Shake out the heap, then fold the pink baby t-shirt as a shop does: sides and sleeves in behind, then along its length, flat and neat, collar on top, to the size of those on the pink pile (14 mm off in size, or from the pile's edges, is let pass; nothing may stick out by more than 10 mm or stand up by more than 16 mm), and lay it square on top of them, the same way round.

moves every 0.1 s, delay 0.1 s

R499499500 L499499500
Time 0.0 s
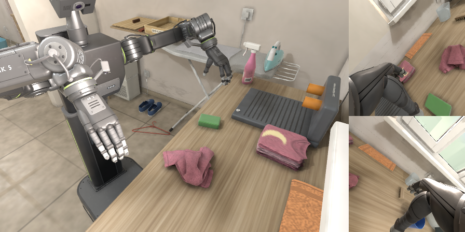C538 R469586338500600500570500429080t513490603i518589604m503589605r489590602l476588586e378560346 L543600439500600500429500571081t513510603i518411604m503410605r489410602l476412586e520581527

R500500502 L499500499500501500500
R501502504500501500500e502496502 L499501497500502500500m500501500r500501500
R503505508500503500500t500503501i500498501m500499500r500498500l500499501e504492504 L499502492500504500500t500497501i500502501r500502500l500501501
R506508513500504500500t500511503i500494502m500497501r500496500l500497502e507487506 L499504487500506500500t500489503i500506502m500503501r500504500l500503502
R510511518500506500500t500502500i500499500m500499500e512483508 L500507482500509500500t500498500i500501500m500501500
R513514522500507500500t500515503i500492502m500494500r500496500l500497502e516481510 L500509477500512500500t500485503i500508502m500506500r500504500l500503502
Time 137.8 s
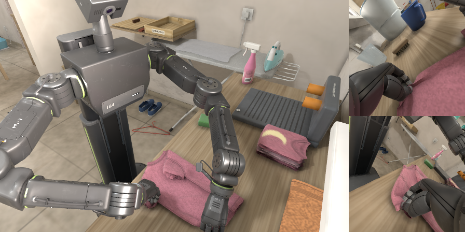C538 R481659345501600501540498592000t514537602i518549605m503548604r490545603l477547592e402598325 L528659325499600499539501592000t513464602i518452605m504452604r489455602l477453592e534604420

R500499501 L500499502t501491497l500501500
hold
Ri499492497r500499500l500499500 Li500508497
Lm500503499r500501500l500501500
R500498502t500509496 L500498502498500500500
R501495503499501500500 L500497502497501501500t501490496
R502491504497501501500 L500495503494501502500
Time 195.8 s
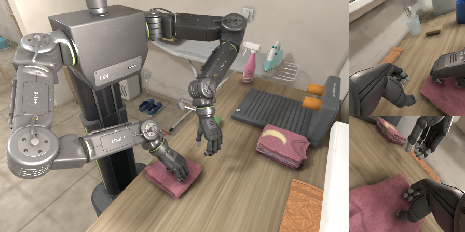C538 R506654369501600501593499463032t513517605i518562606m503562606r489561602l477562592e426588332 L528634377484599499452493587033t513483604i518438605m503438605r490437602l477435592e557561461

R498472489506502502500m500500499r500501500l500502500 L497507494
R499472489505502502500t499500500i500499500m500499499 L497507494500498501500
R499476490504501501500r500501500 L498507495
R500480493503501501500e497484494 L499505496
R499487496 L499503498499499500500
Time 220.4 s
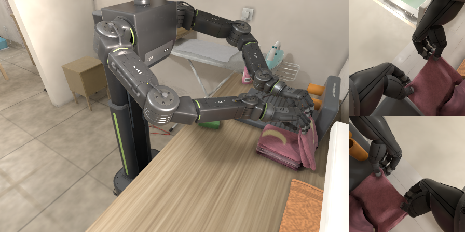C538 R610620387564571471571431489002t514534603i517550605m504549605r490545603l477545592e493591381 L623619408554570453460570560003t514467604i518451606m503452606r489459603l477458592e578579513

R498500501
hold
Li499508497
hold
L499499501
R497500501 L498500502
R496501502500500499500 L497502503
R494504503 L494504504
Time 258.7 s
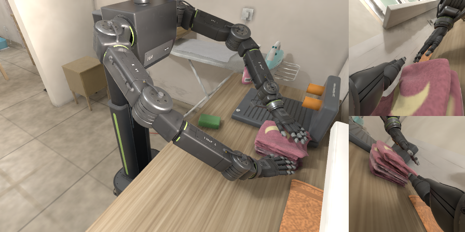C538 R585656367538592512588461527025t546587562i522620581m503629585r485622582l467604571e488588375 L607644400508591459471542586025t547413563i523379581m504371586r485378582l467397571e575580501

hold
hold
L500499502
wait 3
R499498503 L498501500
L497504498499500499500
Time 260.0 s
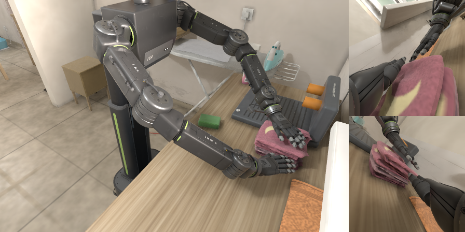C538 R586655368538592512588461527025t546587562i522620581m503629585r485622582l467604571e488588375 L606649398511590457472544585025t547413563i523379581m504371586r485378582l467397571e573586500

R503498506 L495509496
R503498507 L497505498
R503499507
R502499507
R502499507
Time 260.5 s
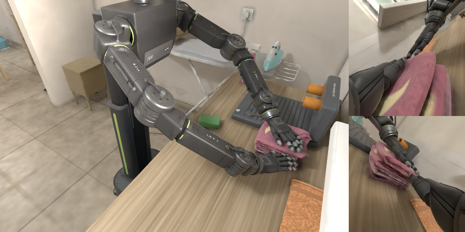C538 R587655370538592512588461527025t546587562i522620581m503629585r485622582l467604571e489588376 L605652396512589456473545585025t547413563i523379581m504371586r485378582l467397571e570590498

R502499507
R503500507
R503500507
R503500507
R502500507
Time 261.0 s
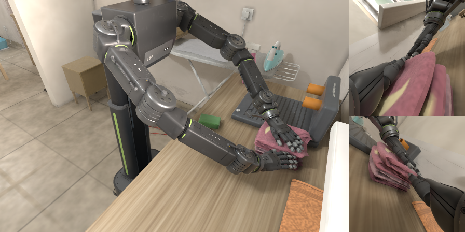C538 R589655373538592512588461527025t546587562i522620581m503629585r485622582l467604571e490588377 L605652396512589456473545585025t547413563i523379581m504371586r485378582l467397571e570591498

R502500507
R502500507
R502499507
R502499507
R503499507
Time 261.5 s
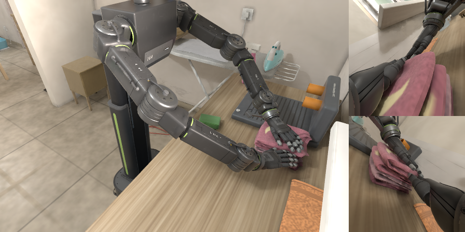C538 R590656375538592512588461527025t546587562i522620581m503629585r485622582l467604571e491589378 L605652396512589456473545585025t547413563i523379581m504371586r485378582l467397571e570591498

R503500507
R502500507
R502499507
R502499506
R501499505
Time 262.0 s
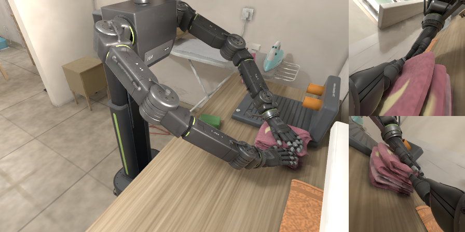C538 R592656377538592512588461527025t546587562i522620581m503629585r485622582l467604571e492589379 L605652396512589456473545585025t547413563i523379581m504371586r485378582l467397571e570591498

R500499504
hold
hold
hold
R500499503 L499500501
R501500504 L499501501
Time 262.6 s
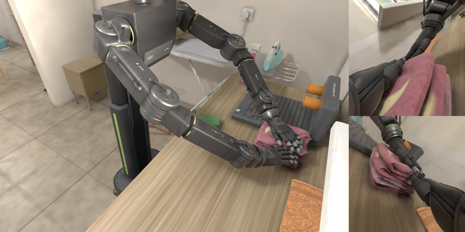C538 R592656378538592512588461527025t546587562i522620581m503629585r485622582l467604571e493589380 L605652396512589456473545585025t547413563i523379581m504371586r485378582l467397571e570591498

R502500506
R502499506
R502499506
R501499505
R500499504 L498498501499500499500
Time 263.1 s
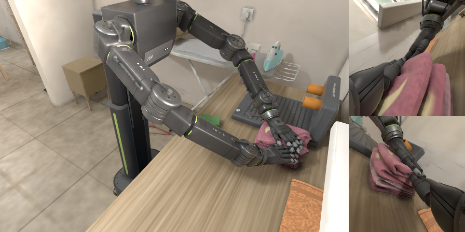C538 R593656380538592512588461527025t546587562i522620581m503629585r485622582l467604571e494589381 L605652396512589456473545585025t547413563i522379581m504371586r485378582l467397571e570591498

R500498503 L499496501
R499497502 L499494501498500499500
R499496502i500500501 L500492500498500499500
L499492500498500499500
R498497500i500501500 L499493500498500499500
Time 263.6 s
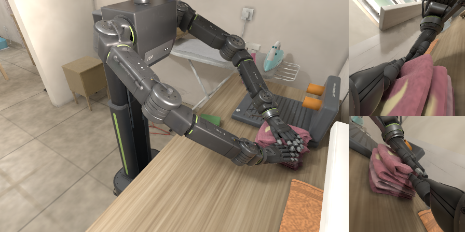C538 R594656381538592512588461527025t546587562i522620581m503629585r485622582l467604571e494589381 L605651395513588454473547584025t547413563i522379581m504371586r485378582l467397571e570592499

R494497494
R489497487
R482497477
R478498470
R477498470
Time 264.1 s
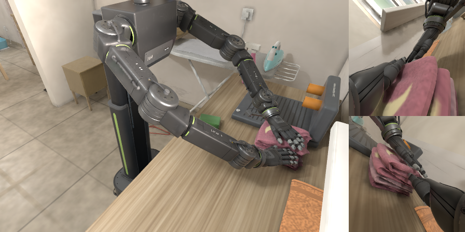C538 R590655376538592511588461527025t546587562i522621581m503629585r485622582l467604571e492588378 L605649395514587453474549583025t547413563i522379581m504371586r485378582l467397571e570592500

R481499475
R487499485
R493499493
hold
hold
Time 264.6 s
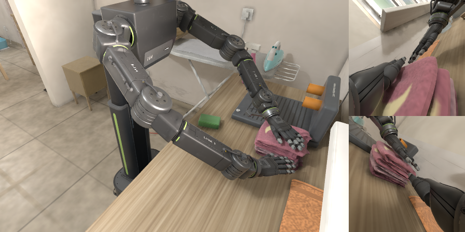C538 R585655367538592512588460527025t546587562i522621581m503629585r485622582l467604571e487588375 L605649395514587453474549583025t547413563i522379581m504371586r485378582l467397571e570592500

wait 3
R497496501500501500500 L499500502501500500500
R495494501500502500500 L500501503
R493489500500503501500 L500503503502499500500
R491485500500505501500 L500504503503499500500
R491481501500506501500 L500505503504499500500
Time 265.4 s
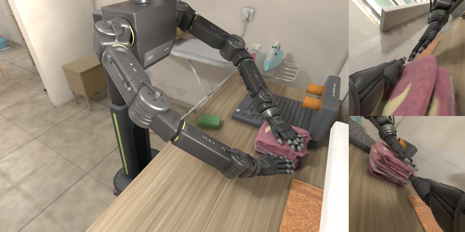C538 R584654367538592511588461526025t546587562i522621581m503629585r485622582l467604571e485586373 L605650396514588454473548584025t547413563i522379581m504371586r485378582l467397571e570591499

R491480502500506501500 L500505504504499500500
R494475505500508501500 L500506504503499500500
R496471508500509502500 L500506504502499500500
R497467511500511502500 L500506503501499500500
R497465512500511503500 L500506503501499500500
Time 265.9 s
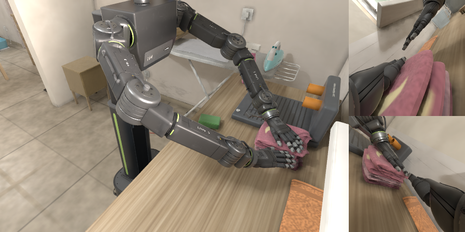C538 R581645368537593507591462517025t546587562i522621581m503629585r485622582l467604571e480577367 L605653397514590459472544585025t547413563i522379581m504371586r485378582l467397571e570590498

R498469511499510503500 L500505502501499500500
R498475509500508502500 L499503502
R498485506500505501500 L499502502
R499492503500503501500 L499501502500499500500
hold
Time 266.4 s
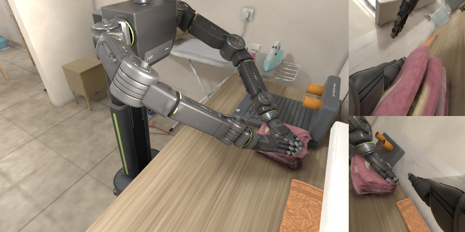C538 R581634371535594502593465504025t546587562i522621581m503629585r485622582l467604571e480562365 L605655397514590460471543586025t547413563i522379581m504371586r485378582l467397571e570591497

hold
hold
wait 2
L499500501
L499501501
L499502501
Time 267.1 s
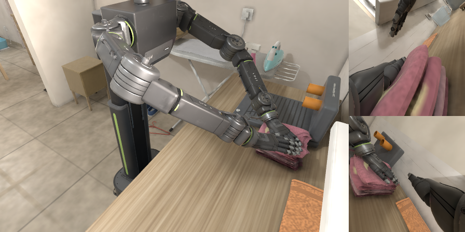C538 R581633371534594501594466503025t546587562i522621581m503629585r485622582l467604571e480560365 L605655397515590460470543585025t547413562i522379581m504371586r485378582l467397571e570591497

hold
L499497501m500501500
L499492502
L499486502500499500500r500501499
L499481503500498500500r500501500
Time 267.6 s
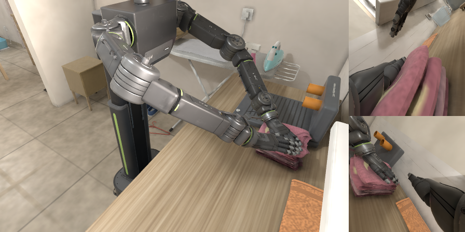C538 R581633371534594501594466503025t546587562i522621581m503629585r485622582l467604571e480560365 L605655397515590460470543585024t547413562i522379581m504372586r485378582l467397571e570591497

L499481503500498500500m500499500
L499484505500497500500r500499500
L498489507500495501500e506486502
L498494509500492500500
L498497514500488500500
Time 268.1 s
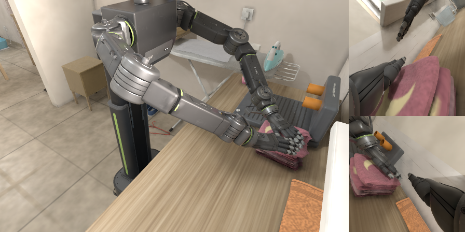C538 R581633371534594501594466503025t546587562i522621581m503629585r485622582l467604571e480560365 L605648399517590461466543584025t547413562i522379581m504371586r485378582l467397571e573585500

L498499517500485500500
L498499520500483500500r500500499
L498499520500482500500
L498499517500484500500r500500499
L498500513500487500500r500500501
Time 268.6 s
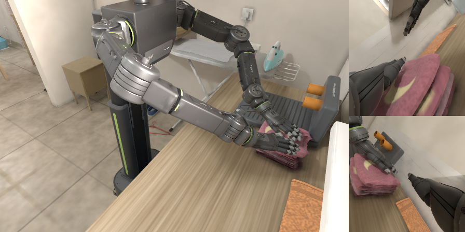C538 R581633371534594501594466503025t546587562i522621581m503629585r485622582l467604571e480560365 L605648406525590465448543574025t547413562i522379581m504371586r485378581l467397571e575583505

L498501509501491500500r500500501
L497503505
L498506503500497500500r500500499
L498508502r500499498
L498510502500498500500e497506495
